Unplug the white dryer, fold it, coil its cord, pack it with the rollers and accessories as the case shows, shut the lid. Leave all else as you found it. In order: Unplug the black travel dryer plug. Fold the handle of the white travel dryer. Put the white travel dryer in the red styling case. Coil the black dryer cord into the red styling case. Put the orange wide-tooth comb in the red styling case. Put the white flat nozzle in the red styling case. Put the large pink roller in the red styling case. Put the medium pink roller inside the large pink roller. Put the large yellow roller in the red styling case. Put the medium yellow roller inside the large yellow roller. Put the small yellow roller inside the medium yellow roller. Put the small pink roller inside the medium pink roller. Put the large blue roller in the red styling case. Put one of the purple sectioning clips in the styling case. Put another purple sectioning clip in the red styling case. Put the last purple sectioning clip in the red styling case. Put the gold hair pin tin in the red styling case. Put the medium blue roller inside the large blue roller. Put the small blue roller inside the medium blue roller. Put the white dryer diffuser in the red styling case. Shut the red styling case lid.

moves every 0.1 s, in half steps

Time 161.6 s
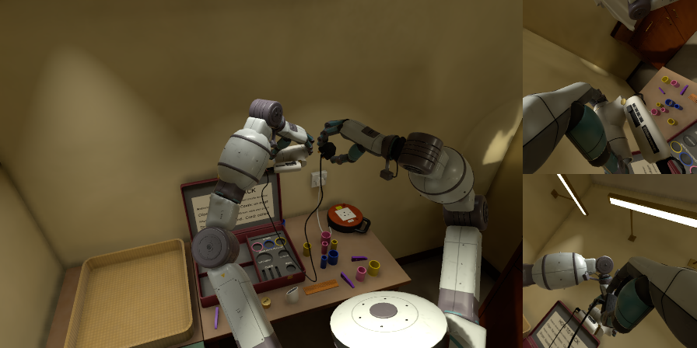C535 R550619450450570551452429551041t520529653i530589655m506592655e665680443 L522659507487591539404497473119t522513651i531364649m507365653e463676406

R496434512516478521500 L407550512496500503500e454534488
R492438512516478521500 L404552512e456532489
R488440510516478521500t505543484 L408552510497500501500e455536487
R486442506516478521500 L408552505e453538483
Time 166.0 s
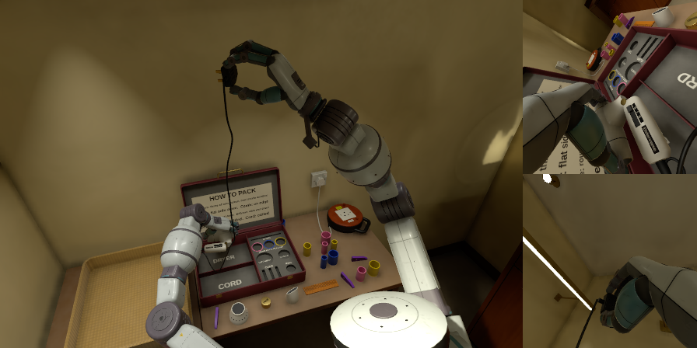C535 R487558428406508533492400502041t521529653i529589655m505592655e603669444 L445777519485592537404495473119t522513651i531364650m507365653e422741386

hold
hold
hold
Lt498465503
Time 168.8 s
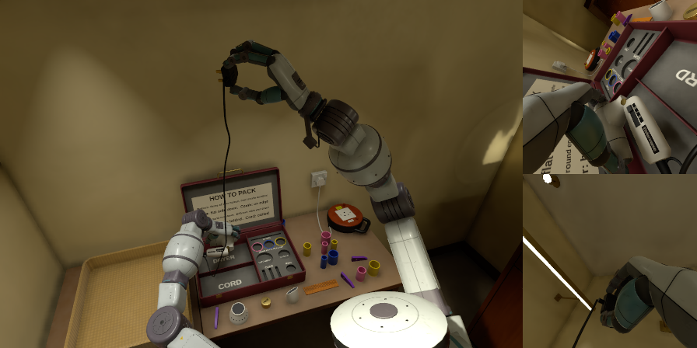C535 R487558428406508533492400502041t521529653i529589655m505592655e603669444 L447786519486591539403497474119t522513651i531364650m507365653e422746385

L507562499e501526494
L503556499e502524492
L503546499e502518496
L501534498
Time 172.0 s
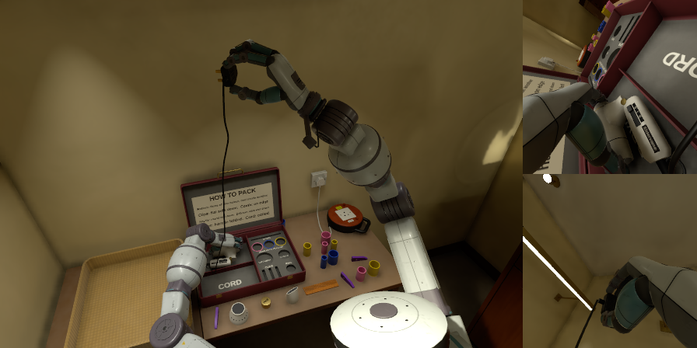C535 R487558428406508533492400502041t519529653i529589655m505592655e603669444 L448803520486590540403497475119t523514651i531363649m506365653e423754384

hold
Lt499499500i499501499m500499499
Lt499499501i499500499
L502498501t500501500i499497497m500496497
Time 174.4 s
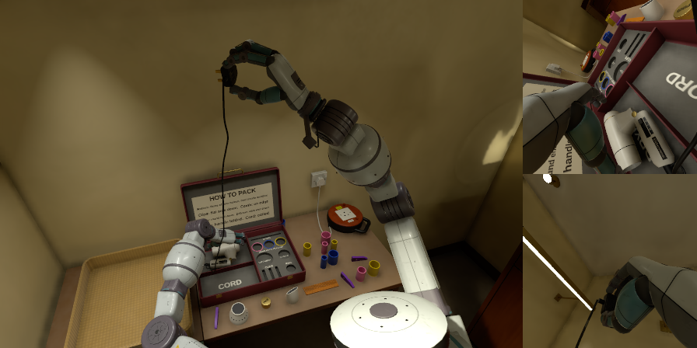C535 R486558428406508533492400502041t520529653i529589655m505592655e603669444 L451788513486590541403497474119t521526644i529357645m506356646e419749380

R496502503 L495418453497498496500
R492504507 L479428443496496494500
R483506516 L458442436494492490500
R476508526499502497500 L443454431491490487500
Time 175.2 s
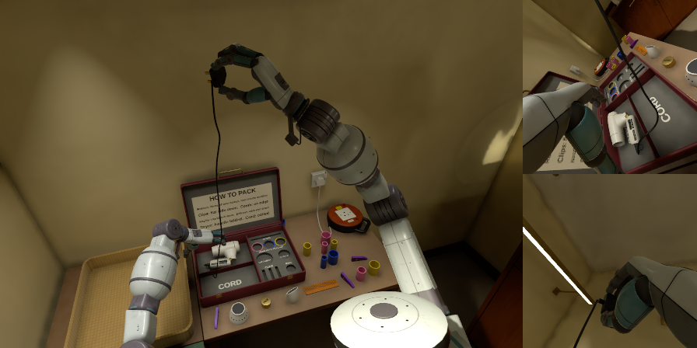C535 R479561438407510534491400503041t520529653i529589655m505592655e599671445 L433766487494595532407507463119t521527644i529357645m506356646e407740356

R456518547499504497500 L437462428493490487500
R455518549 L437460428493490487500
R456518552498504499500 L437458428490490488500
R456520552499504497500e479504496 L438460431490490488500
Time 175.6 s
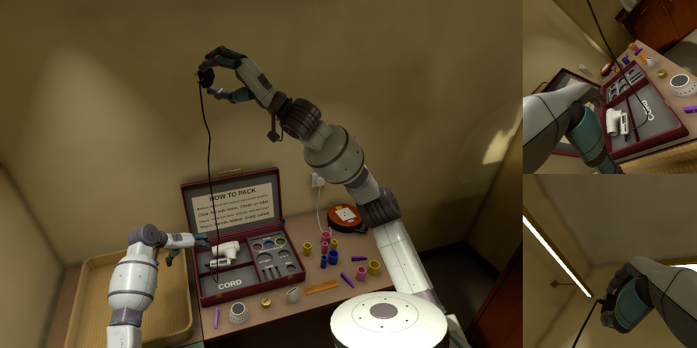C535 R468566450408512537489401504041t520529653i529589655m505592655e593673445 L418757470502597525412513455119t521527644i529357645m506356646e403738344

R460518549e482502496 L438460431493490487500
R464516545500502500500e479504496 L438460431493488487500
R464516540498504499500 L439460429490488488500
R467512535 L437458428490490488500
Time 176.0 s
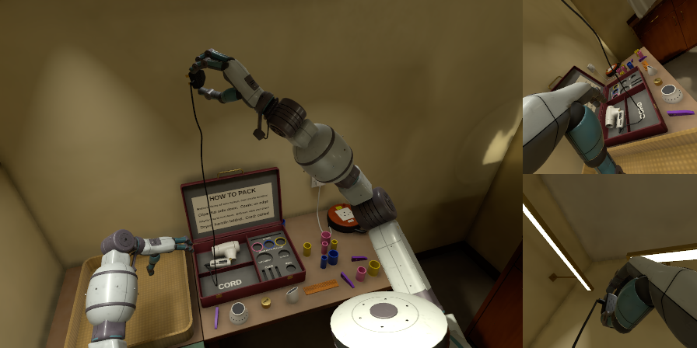C535 R460570460409513538488401505041t520529653i529589655m505592655e589674444 L405748455508598520417518447119t521527644i529357645m506356646e401735333

R474510529t506543484 L437460428491490487500e496482458
R482508522501502498500 L438462431493490487500
R488506514 L438460431492490489500
R494502508 L449464441492490489500
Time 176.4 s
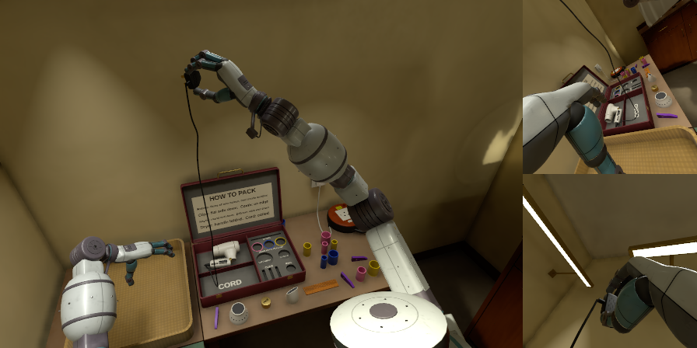C535 R456571465409514539487401505041t520529653i529589655m505592655e586674443 L391739440516597516424523439119t521527644i529357645m506356646e400732325

L471480468
L493496492
hold
hold
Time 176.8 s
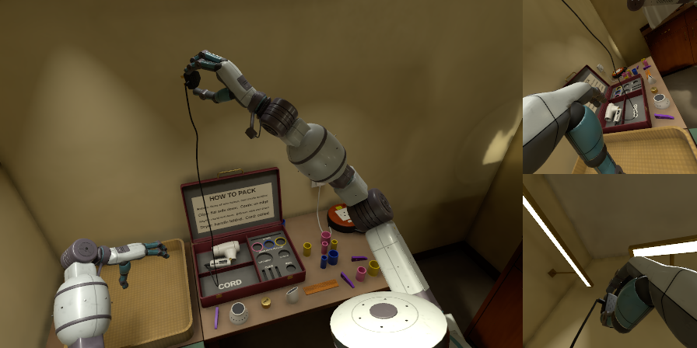C535 R456572465409514539487401505041t520529653i529589655m505592655e586674443 L389738438517597515425523438119t521527644i529357645m506356646e400732324

hold
hold
L498502499
L498502499
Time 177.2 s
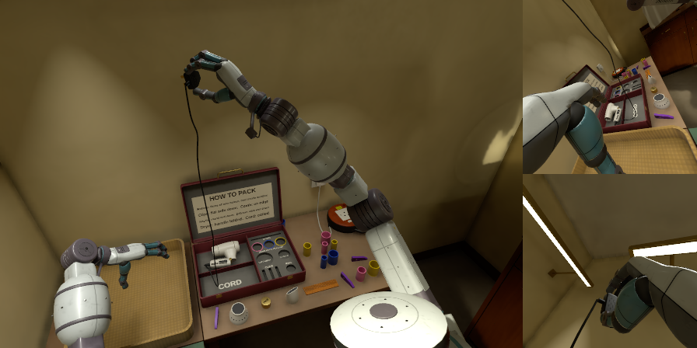C535 R456571465409514539487401505041t520529653i529589655m505592655e586674443 L389738438517597515425523438119t521527644i529357645m506356646e400732324

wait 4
Lm500501500
Lt500498502i498503503m500517502
Lt500494505i495507505m500556494
Lt503490506i493511506m501577470
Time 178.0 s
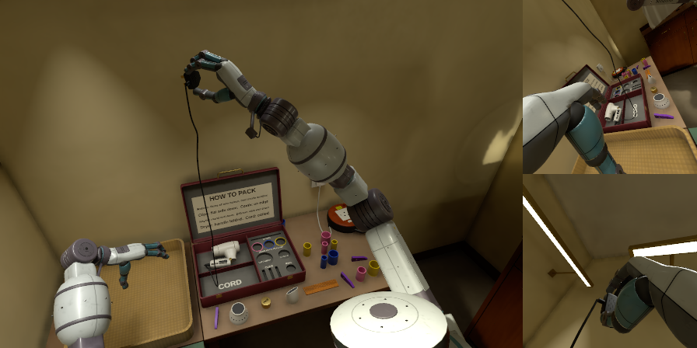C535 R456571465409514539487401505041t520529653i529589655m505592655e586674443 L389738438517597515425523438119t521525646i527359648m506377648e400732324

Lt501488506i494511505m502567453
Lt500492503m502537453
Lm501513473
hold
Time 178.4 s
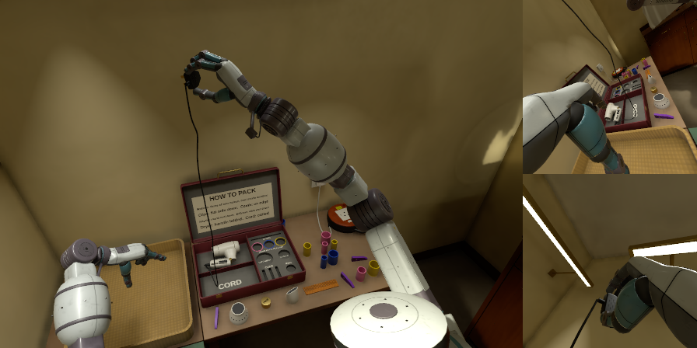C535 R456571465409514539487401505041t520529653i529589655m505592655e586674443 L389738438517597515425523438086t522514652i522370653m508445597e400732324

Lm500501496
hold
Lm500500499
hold
hold
hold
hold
hold
hold
hold
hold
hold
hold
hold
hold
hold
hold
hold
hold
hold
hold
hold
hold
hold
hold
hold
hold
hold
hold
hold
hold
hold
hold
hold
hold
hold
hold
Rt504543484
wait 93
R518506509498500499500 Lt500492502i500502501
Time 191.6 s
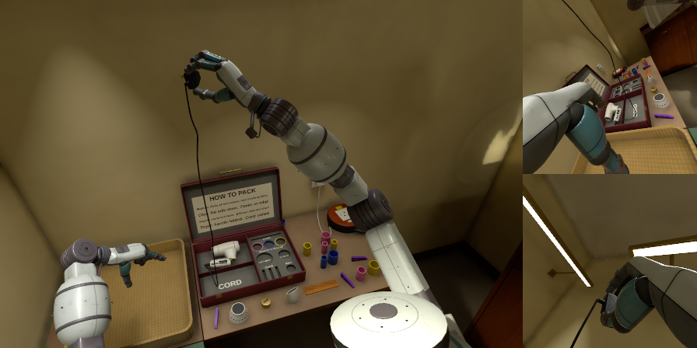C535 R456571465409514539487401505041t520529653i529589655m505592655e586674443 L389738438517597515425523438085t522514651i522370653m508446593e400732324

R542514519 Lt500488502i500505502
R571526538497500496500 Lt500486502i500508502
R588538553496498494500e588522539 Lt500487500i500509501
R596550568496498489500e606522538 Lt500489500i500510500
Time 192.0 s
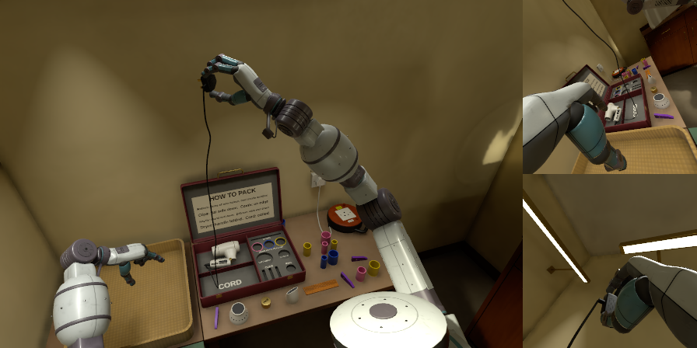C535 R469577472410517539485401507041t520529653i529589655m505592655e598679449 L389738438517597515425523438067t522499654i522379655m508446593e400732324

R592560580495496488500 Lt500490500i500510500
R570570593494496486500 Lt500491498i500510500
R542578604494496486500 Lt500490492i499511499
R510582606495496484500 Lt502488484i500511494
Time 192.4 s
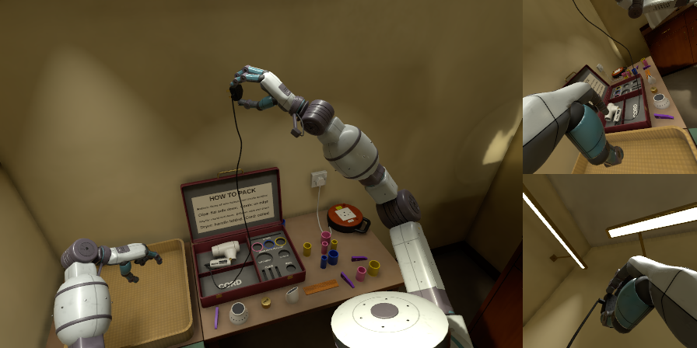C535 R485592490411526537476404510041t520529653i529589655m505592655e616686455 L389738438517597515425523438047t522487651i522392655m508446593e400731323

R483588606493496483500 Lt502491483i501511488
R462590597493496483500 Lt502496490i503510484
R451594585493498483500e454528506 Lt500499496i501503492
R446590563496498482500e454524502 Lt500499499i501502495
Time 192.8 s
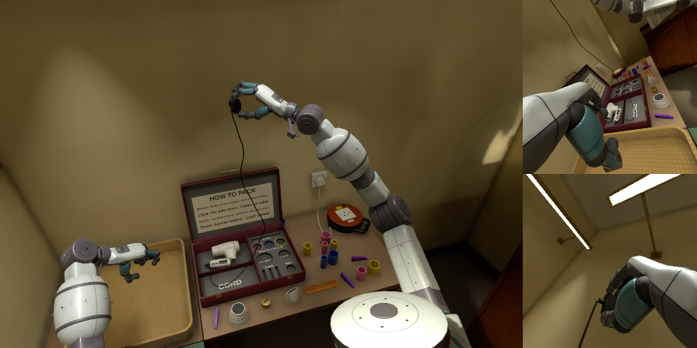C535 R479612511414539532464408514041t520529653i529589655m505592655e610693458 L389738438517597515425523438032t524478636i524406639m508446593e400731323

R448586537496498482500e462524501 Lt500499499i501501497
R453582508495498484500e483520503 Li501502497
R462580483496498487500
R469574460496498487500
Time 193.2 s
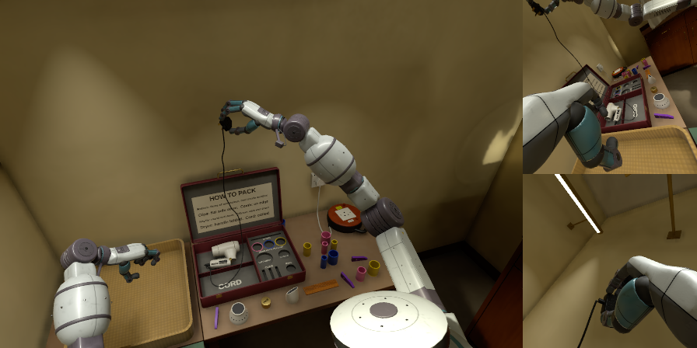C535 R469631514418550529453413516041t520529653i529589655m505592655e605698459 L389738438517597515425523438030t524477635i524407637m508446593e400731323

R470574445496498487500
R468566430496496487500
R466566425496496487500e514502503
R463562426496498487500
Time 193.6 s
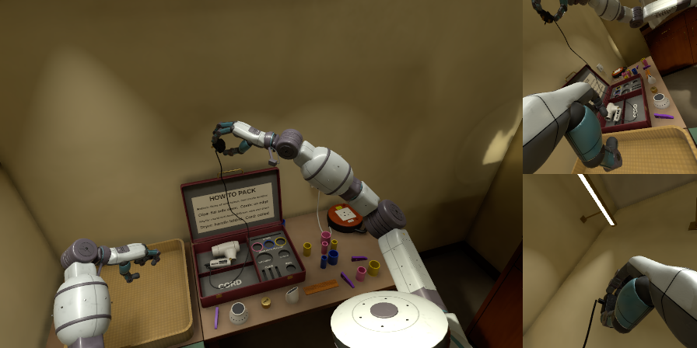C535 R462647500423558525445419518041t520529653i529589655m505592655e608701460 L389738438517597515425523438030t524477635i524407637m508446593e400731323

R458558428497498487500
R452550427496496489500
R450550426496496489500
R451540419497498492500
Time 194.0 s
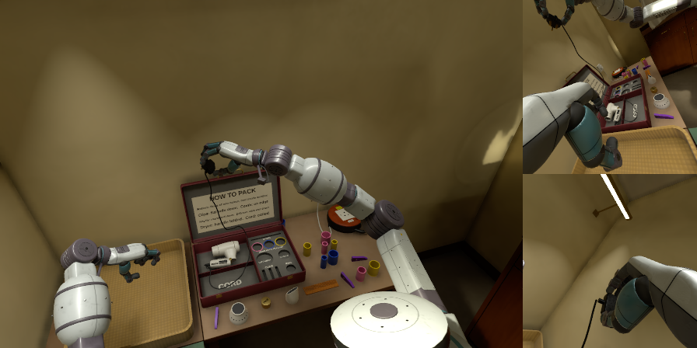C535 R452658485427565522438424519041t520529653i529589655m505592655e605702460 L389738438517597515425523438030t524477635i524407637m508446593e400731323

R451532411499498493500e469488491
R455522397e470482489
R460512384
R465508373
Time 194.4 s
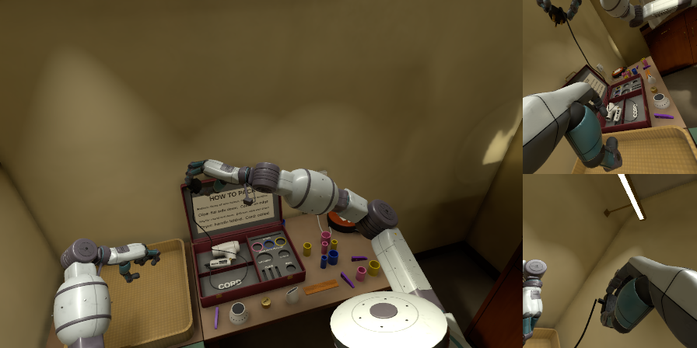C535 R442664463429567522436426519041t520529653i529589655m505592655e598700458 L389738438517597515425523438030t524477635i524407637m508446593e400731324

R471504367499498497500e459482484
R478504366e462474481
R487508370e466478483
R497524385498500495500e470490487
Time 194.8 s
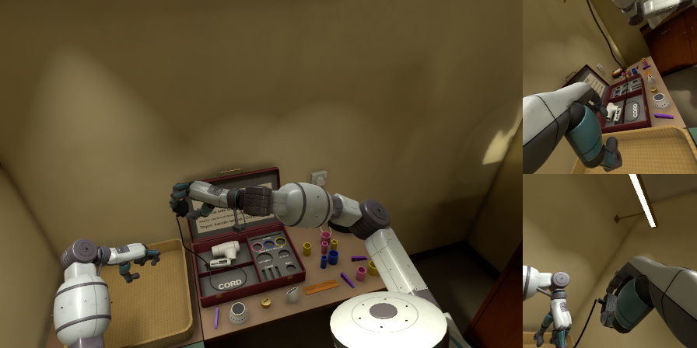C535 R437665435429568521435426519041t520529653i529589655m505592655e590696454 L389738438517597515425523438030t524477635i524407637m508446593e400731324

R506538403497498492500e479496492
R514554427496498489500e495498497
R521564445497496487500
R524568461498498486500
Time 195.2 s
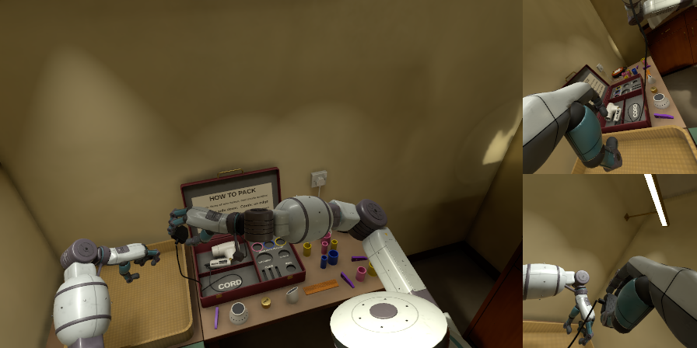C535 R439676418434573519430431520041t520529653i529589655m505592655e588696454 L389738438517597515425523438030t524477635i524407637m508446593e400731324

R524566474501500485500
R521552486502502487500
R515534492503502490500e511492501
R508516497
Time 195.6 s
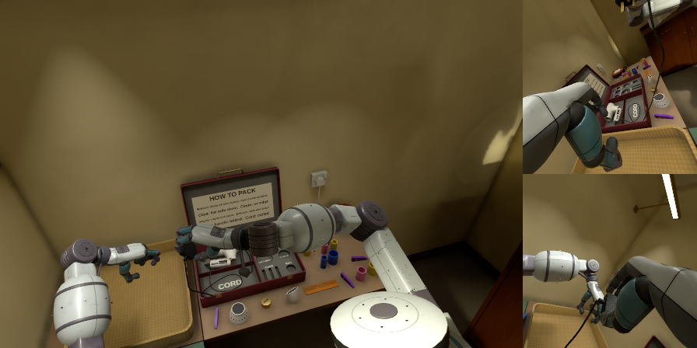C535 R443687414440578520425437520041t520529653i529589655m505592655e590697455 L389738438517597515425523438030t524477635i524407637m508446593e400732323

R503504499
hold
hold
hold
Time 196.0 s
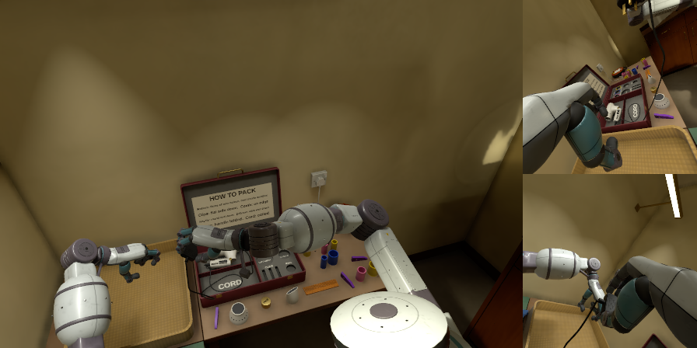C535 R444688414441578521424438520041t520529653i529589655m505592655e590697455 L389738438517597515425523438030t524477635i524407637m508446593e400732323

hold
hold
hold
hold
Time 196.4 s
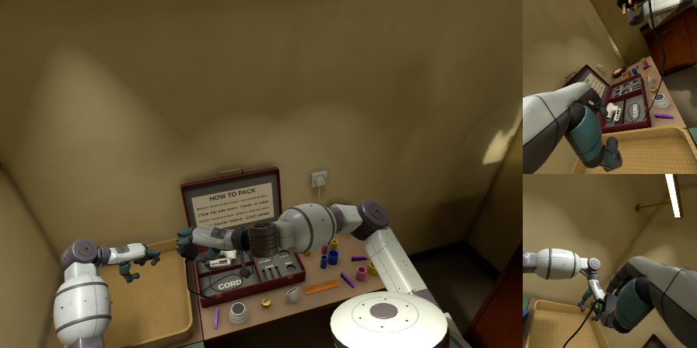C535 R444688414441578521424438520041t520529653i529589655m505592655e590697455 L389738438517597515425523438030t524477635i524407637m508446593e400732323

hold
hold
hold
R530512524501502498500
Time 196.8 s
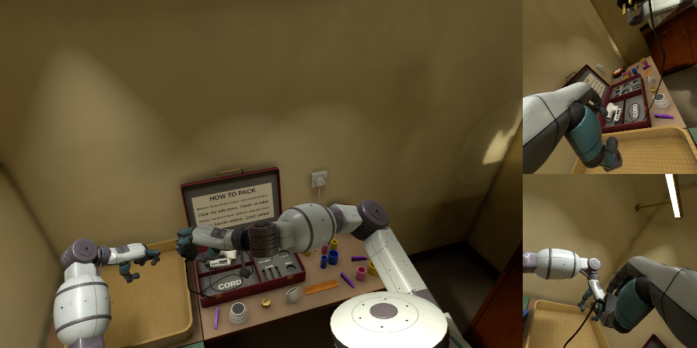C535 R444688414441578521424438520041t520529653i529589655m505592655e590697455 L389738438517597515425523438030t524477635i524407637m508446593e400732323

R561526553503504495500
R585534576504504491500e595522530
R597538584504504491500e612520527
R601538584504502491500e619522522
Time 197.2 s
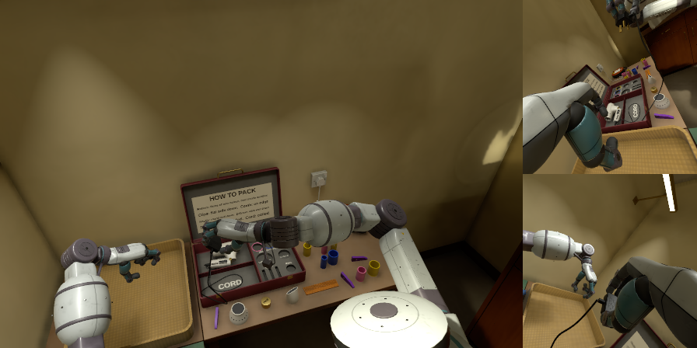C535 R463696430446580525422441520041t520529653i529589655m505592655e608701460 L389738438517597515425523438030t524477635i524407637m508446593e400731323

R599540583505502489500e615526515
R599538583505502489500e616528509
R601536584505502489500e619530504
R603534585504500491500e619530495 Le499494497
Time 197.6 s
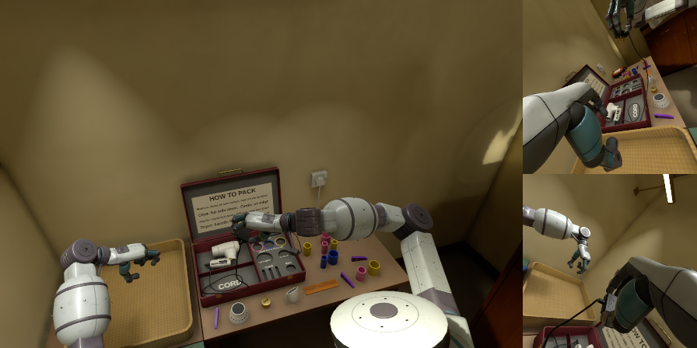C535 R486704447452583529418446518041t520529653i529589655m505592655e634708462 L389738438517597515425523438030t524477635i524407637m508446593e400731323

R604530583504500491500e620524488
R604534583503500490500 Le500508504
R603530581505500489500
R598546581506500487500
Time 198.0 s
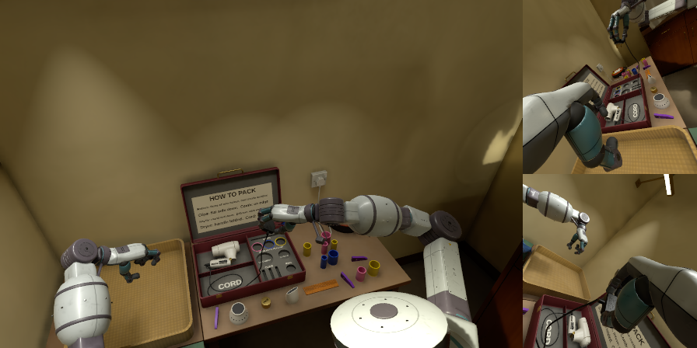C535 R506711462457584532415450517041t520529653i529589655m505592655e659714458 L389738438517597515425523438030t524477635i524407637m508446593e400731323

R592552580508500484500e585524473
R580568576510500480500e566518475
R567580572513500475500e547516481
R546594570516498472500e524522492
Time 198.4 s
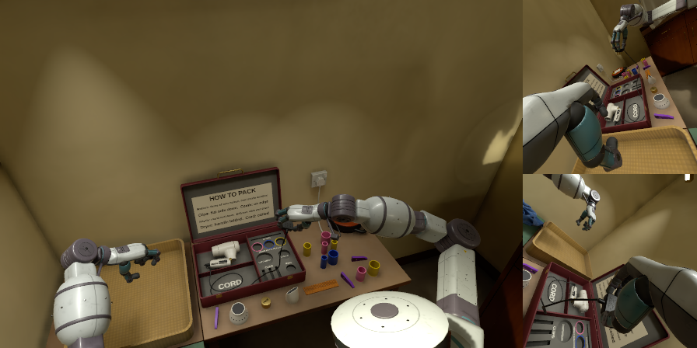C535 R525725478469587538409462513041t520529653i529589655m505592655e674720452 L389738438517597515425523438030t524477635i524407637m508446593e400731323

R526604569519498471500e504518500
R503612566520496470500
R482610563522494469500
R457610559522494469500
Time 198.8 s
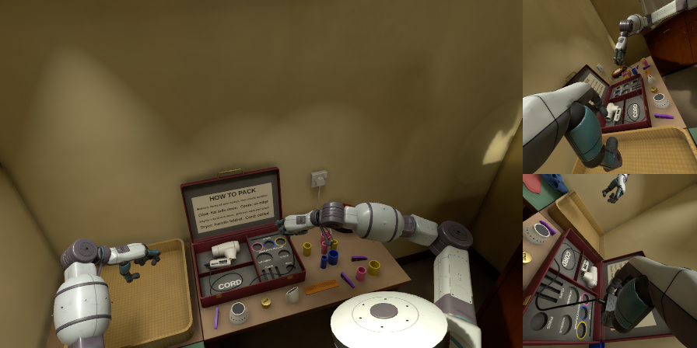C535 R527751495489585551401484504041t520529653i529589655m505592655e671725454 L389738438517597515425523438030t524477635i524407637m508446593e400731323

R436604557522494473500e417516532
R414596555513492478500e394514534
R401586551506494483500e384518531
R391574544502496492500e382524526
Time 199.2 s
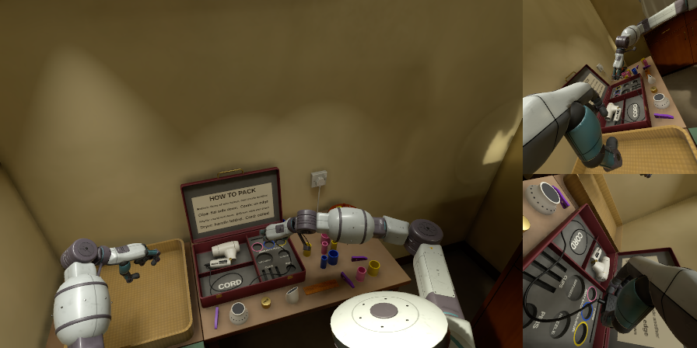C535 R509771507499582557400500499041t520529653i529589655m505592655e650729461 L389738438517597515425523438030t524477635i524407637m508446593e400731323

R387558533e385526519
R391540517502500501500e391522512
R394522501e401514506
R400508486e405508502
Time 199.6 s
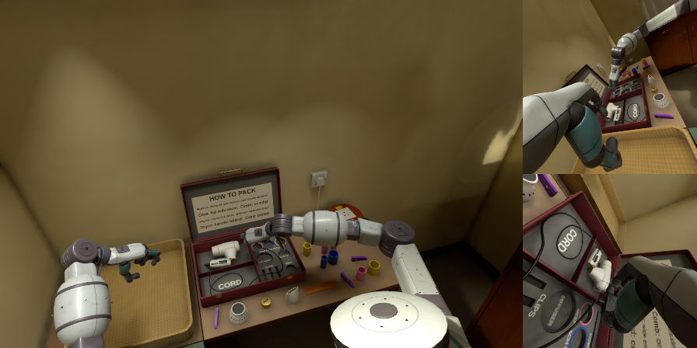C535 R487780511500582557400500499041t520529653i529589655m505592655e627733465 L389738438517597515425523438030t524477635i524407637m508446593e400731323

R404500472e411502498
R412494456e420498495
R422494441e429498494
R432492426e439496492
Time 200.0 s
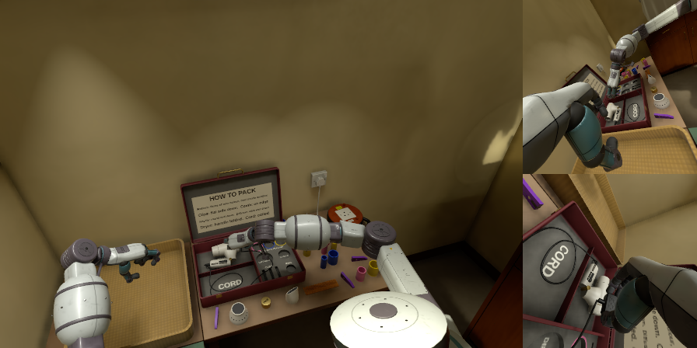C535 R469779502499582557400500499041t520529653i529589655m505592655e610733464 L389738438517597515425523438030t524477635i524407637m508446593e400731323

R441496412e448498492
R452500404e453498492
R460504402e457500492
R466504402e460502491
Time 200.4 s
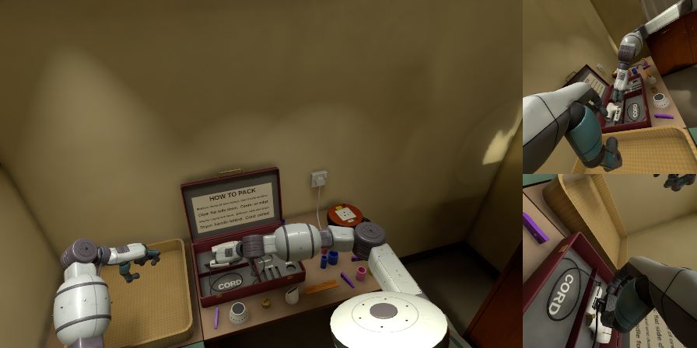C535 R459779482499582557400499499041t520529653i529589655m505592655e599732463 L389738438517597515425523438030t524477635i524407637m508446593e400731323

R471508405e458504490
R474510418e462504490
R473510433
R474510453
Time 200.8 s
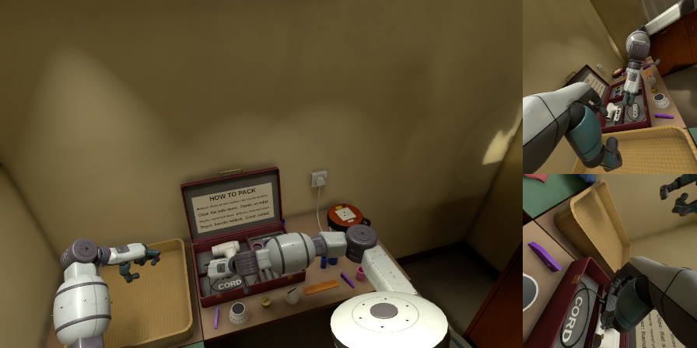C535 R452781466499582558400499499041t520529653i529589655m505592655e591733461 L389738438517597515425523438030t524477635i524407637m508446593e400731323

R478512469
R481512484
R482514496
R487518509
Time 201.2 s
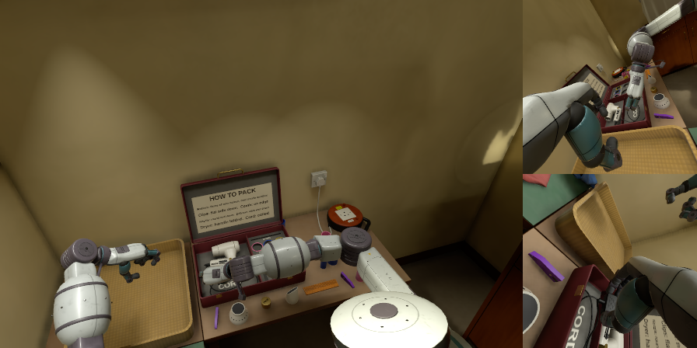C535 R448784463499582557400499499041t520529653i529589655m505592655e586735459 L389738438517597515425523438030t524477635i524407637m508446593e400731323

R491524513
R497530519
R501534521e502512501
R503534521
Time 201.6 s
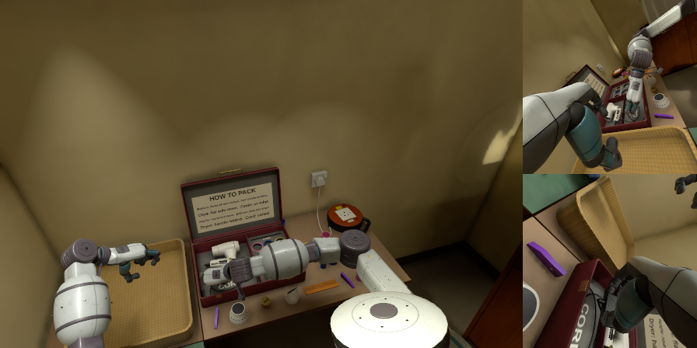C535 R448791467499582557400500499041t520529653i529589655m505592655e586739459 L389738438517597515425523438030t524477635i524407637m508446593e400731323

R505530521
R505524516
R504514511
R502508505
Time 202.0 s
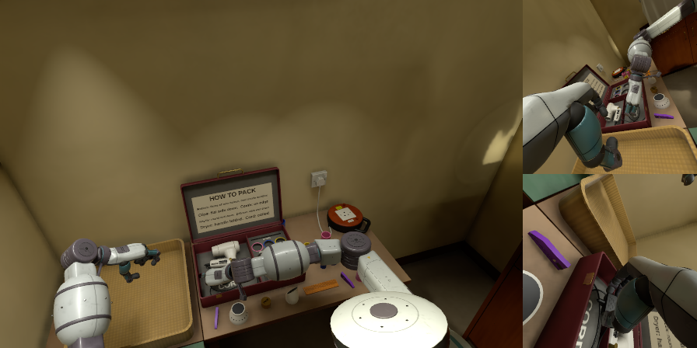C535 R449795470499582557400499499041t520529653i529589655m505592655e587742459 L389738438517597515425523438030t524477635i524407637m508446593e400731323

hold
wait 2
R501502498
R501506498
R500510500
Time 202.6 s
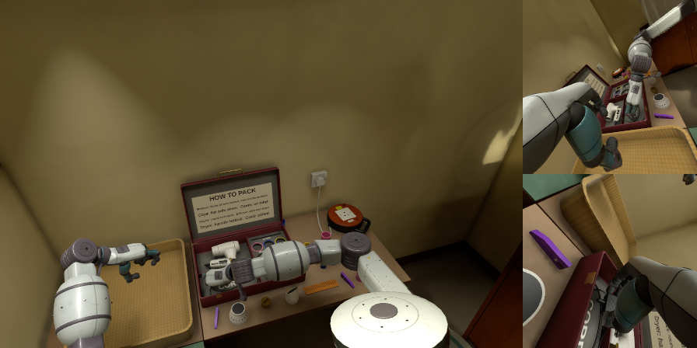C535 R449796470499582557400499499041t520529653i529589655m505592655e587742459 L389738438517597515425523438030t524477635i524407637m508446593e400731323

R500512500
R500512500
R500512500
R500510500
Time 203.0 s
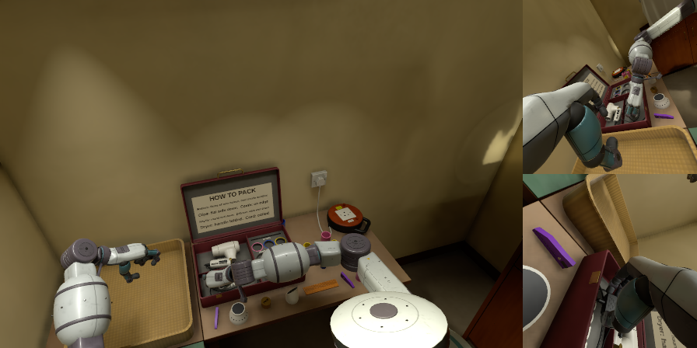C535 R449798470499582557400499499041t520529653i529589655m505592655e587744459 L389738438517597515425523438030t524477635i524407637m508446593e400731323

R500510500
R500510500
R500512500
R500508500
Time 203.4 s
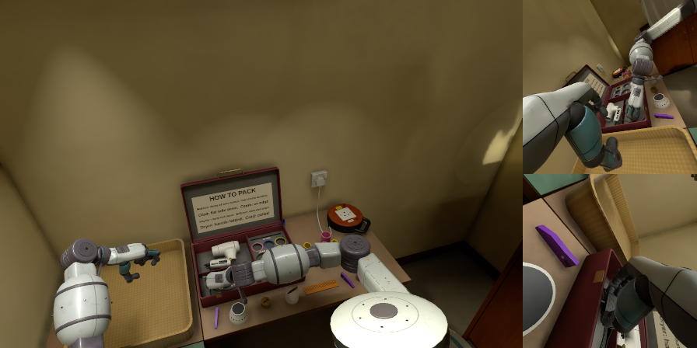C535 R449801470499582557400499499041t520529653i529589655m505592655e587746459 L389738438517597515425523438030t524477635i524407637m508446593e400731323

R500504500
hold
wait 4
R499500502
hold
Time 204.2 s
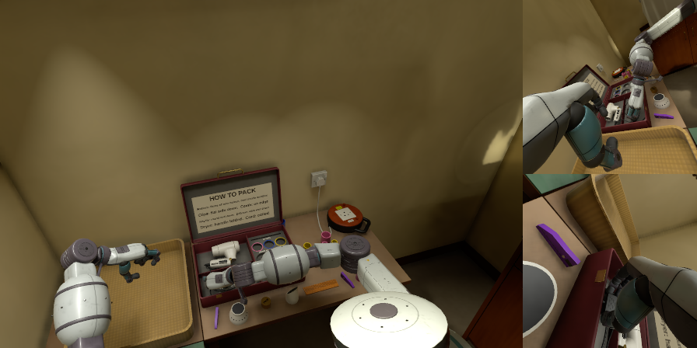C535 R449801470499582557400499499041t520529653i529589655m505592655e587746459 L389738438517597515425523438030t524477635i524407637m508446593e400731323

hold
Rt503539487i500471491m501486496
Rt501518496i500487497m501493498
Rt500499500i499500500m500499500
Ri499501500m500501500
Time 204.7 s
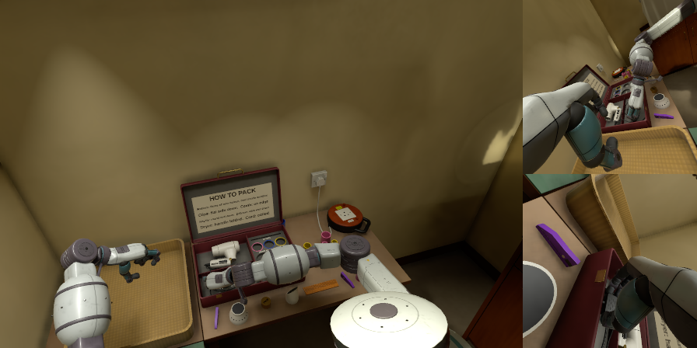C535 R449801470499582557400499499043t520527653i530589655m505592655e587746459 L389738438517597515425523438030t524477635i524407637m508446593e400731323

hold
Rt500501500i500501500m500501500
Rt500499500i500502500m500502500
Rt500495500i500505500m500506500
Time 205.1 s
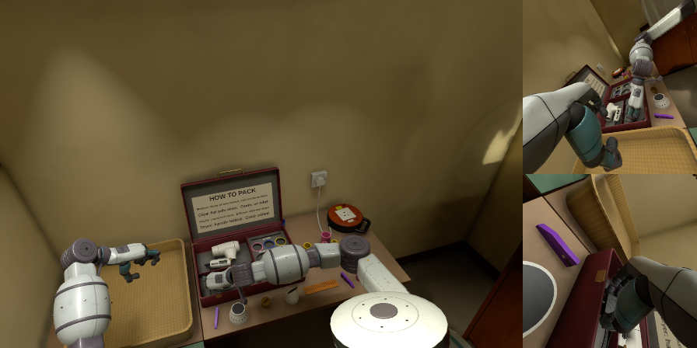C535 R449801470499582557400499499047t520526653i529592655m505594655e587746459 L389738438517597515425523438030t524477635i524407637m508446593e400731323

Rt501491499i501508499m501508499
Rt501493500i501505500m501505500
Rt501497500i501501500m501501500
R500480500i500498500m500498500e499480502 L519504503499496502500
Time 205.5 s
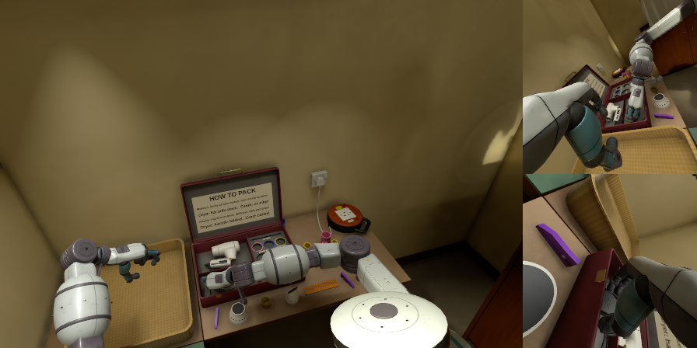C535 R449801470499582557400499499061t521518653i530598655m506601655e587746459 L389738438517597515425523438030t524477635i524407637m508446593e400731323

R500454500m500497500 L545510509499490502500
R501420498m500497500 L576518513499484502500
R503398499t500501500e503440504 L598524518496480503500
R527392504496504498500e521434508 L617528521496478503500
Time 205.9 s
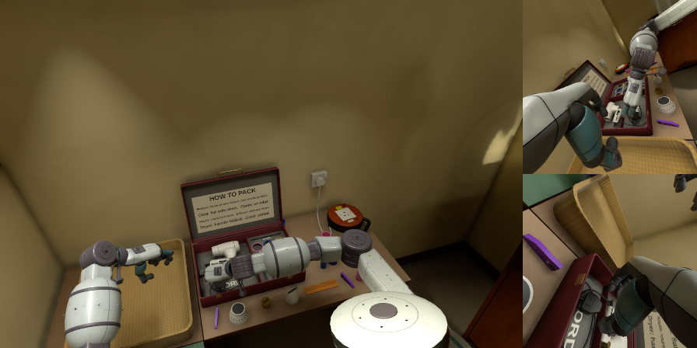C535 R449786470498582557400499498057t521519653i530596654m506597655e587737460 L403742440513598514432520430030t524477635i524407637m508446593e400732316

R561402513492510498500m500499500e551442514 L627532523499474502500
R591422519489516499500e573460519 L632534526499474502500
R611440524487520500500e593470520 L632532526497474501500
R621456527484520501500e601478517 L632534526497474501500
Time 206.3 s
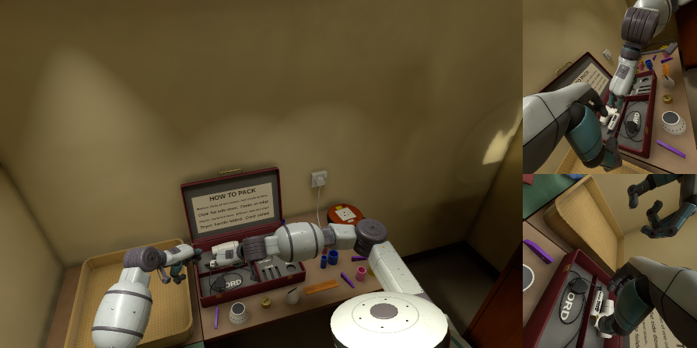C535 R463770472503585553400499507056t521520653i530596654m506596655e602727463 L427748444509599514444516419030t524477635i524407637m508446593e400732311

R623462528484522501500e607486514 L632534526497474501500
R626470525484522501500e610490508 L632534526497474501500
R626476525484522501500e608494503 L630534527496474500500
R627478528486522502500e611498497 L630534527496474500500
